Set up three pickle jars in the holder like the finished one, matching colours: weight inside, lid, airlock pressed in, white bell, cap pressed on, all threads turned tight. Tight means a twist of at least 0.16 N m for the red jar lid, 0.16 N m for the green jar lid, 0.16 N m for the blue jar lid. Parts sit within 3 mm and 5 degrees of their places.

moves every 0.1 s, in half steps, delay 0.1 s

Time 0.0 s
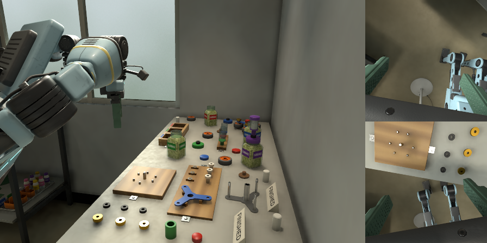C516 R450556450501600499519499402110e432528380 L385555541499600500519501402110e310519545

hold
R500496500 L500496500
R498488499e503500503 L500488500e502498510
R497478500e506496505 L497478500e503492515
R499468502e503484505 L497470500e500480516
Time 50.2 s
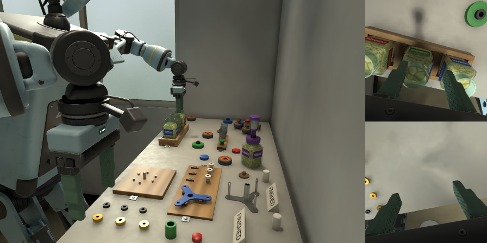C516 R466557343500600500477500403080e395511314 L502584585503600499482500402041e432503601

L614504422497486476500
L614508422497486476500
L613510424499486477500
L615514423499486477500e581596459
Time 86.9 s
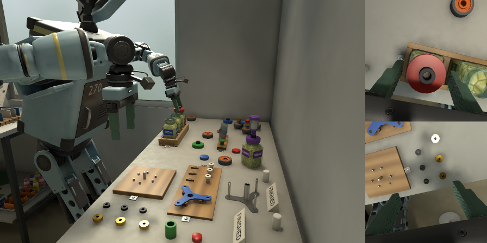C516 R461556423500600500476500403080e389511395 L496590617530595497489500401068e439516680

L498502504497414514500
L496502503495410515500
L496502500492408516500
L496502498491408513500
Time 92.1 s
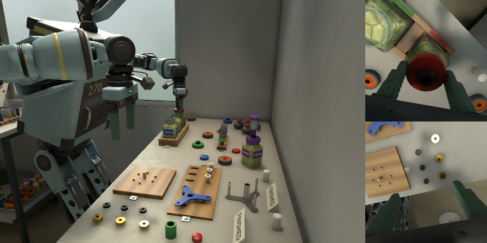C516 R461557423500600500476500403080e389511395 L496591617499600500494500600057e447528676

L500502500498606499500
L500502500500590500500
L500502500500568500512
L500502500498538499500
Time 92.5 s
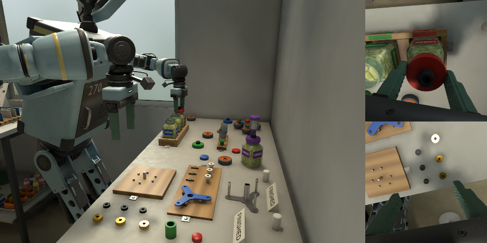C516 R461557423500600500476500403080e389511395 L496592617499600500561500579057e447528676

hold
hold
L501500498500494500500
L500500500500472500500
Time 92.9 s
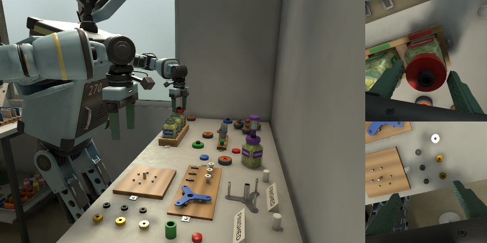C516 R461556423500600500476500403080e389511395 L495592617500600500569500572069e447528676

L500500500500444500500
L500500500500418500500
L500500500500400500500
L500500500499392502500e503494499
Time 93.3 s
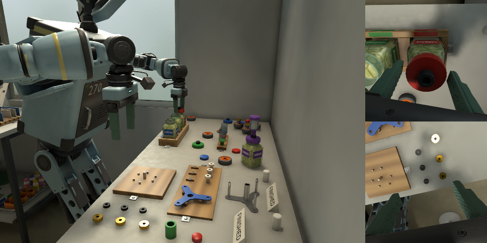C516 R461556423500600500476500403080e389511395 L495592617500600500528500596069e447528677

L502500501499388502500
L502500501500388500500
L500500500500390500500
L498500499500390500500
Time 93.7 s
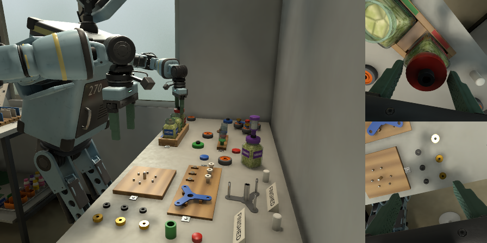C516 R461556423500600500476500403080e389511395 L496592617500600499447501585069e447527677

L500500500499390502500
L500500500499388502500
L500500500502390501500
L500500500502390501500
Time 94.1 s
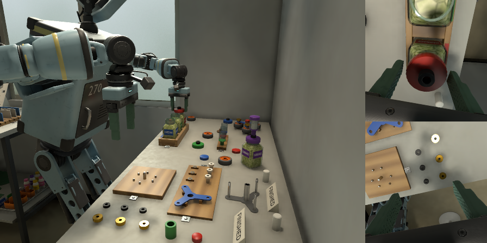C516 R461556423500600500476500403080e389511395 L496592617500600499404501529069e447527677

L500500500500390500500
L500500500500390500500
L500500500500388500500
L500500500500390500500
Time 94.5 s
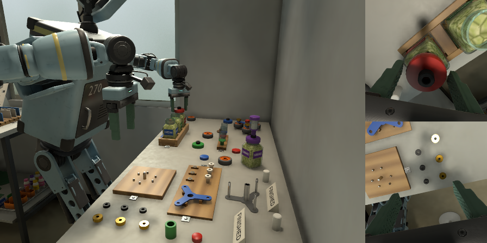C516 R461556423500600500476500403080e389511395 L496592617501600501420501440069e447529676

L500500500500390500500
L500500500500388500500
L500500500498390499500
L500500500497390501500
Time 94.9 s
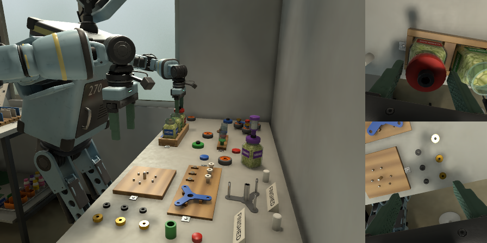C516 R461557423500600500476500403080e389511395 L496592617500600501491501400069e447529676

L500500500499392502500
L500500500500408500500e504496497
L500500500500430500500
L500500500500460500500
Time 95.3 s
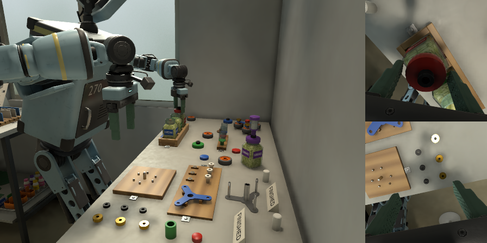C516 R461556423500600500476500403080e389511395 L496592617500600500555500416069e447529676

hold
hold
hold
L499500502
L499500502500500500482
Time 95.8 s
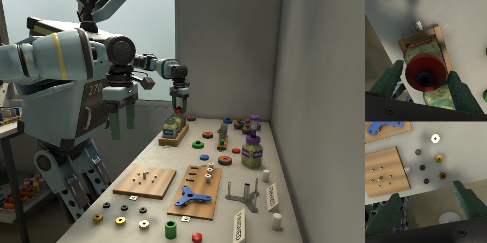C516 R461557423500600500476500403080e389511395 L496592617500600500569500427069e447529676

hold
hold
hold
L500500500500502500500
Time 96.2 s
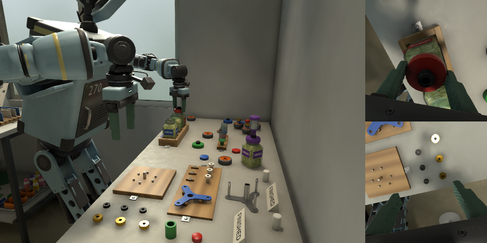C516 R461557423500600500476500403080e389511395 L496592617500600500569500427057e447529676

L500500500500516500500
L500500500500532500500
L500500500500550500500
L500500500500566500500
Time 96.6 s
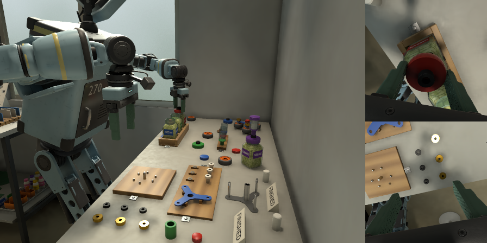C516 R461557423500600500476500403080e389511395 L496592617500600500551500414057e447529676

L500500500500584500500
L500500500500596500500
L500500500500598500500
L499500502500600500500
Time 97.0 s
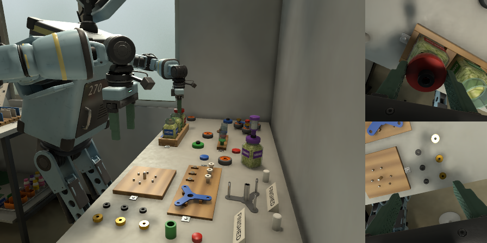C516 R461557423500600500476500403080e389511395 L496592617500600500485500401057e447529676

L499500502500600500500
L502500501501600498500
L502500501501600498500
L502500501500602500500
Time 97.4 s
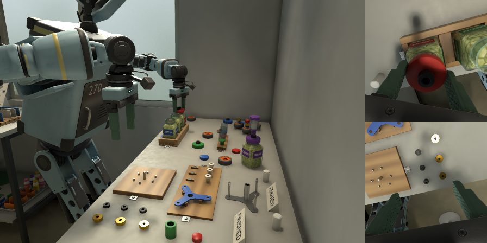C516 R461557423500600500476500403080e389511395 L496592617500600500421500439057e447529676

L502500501500600500500
L500500500501602498500
L500500500501600498500
L502500501500600500500
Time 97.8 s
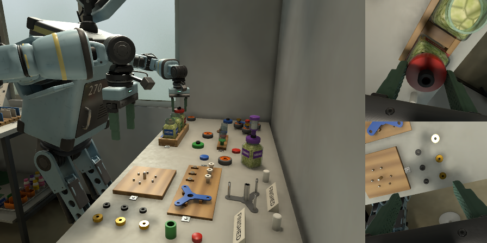C516 R461557423500600500476500403080e389511395 L495592617500600500400500510057e447529676

L502500501498602499500
L502500501499598497500
L500500500501586498500
L500500500501572498490
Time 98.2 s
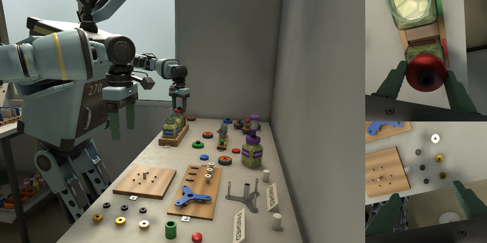C516 R461556423500600500476500403080e389511395 L495592617500600500431500572057e447528676

L502500501500558500500
L502500501500548500500
L500500500500542500500
L500500500498540499500
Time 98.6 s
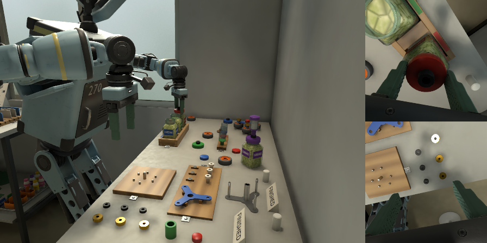C516 R461557423500600500476500403080e389511395 L496592617500600500460500592057e447529676

L500500500498542499500
L500500500500542500500
L502500501501542498500
L502500501501540498500
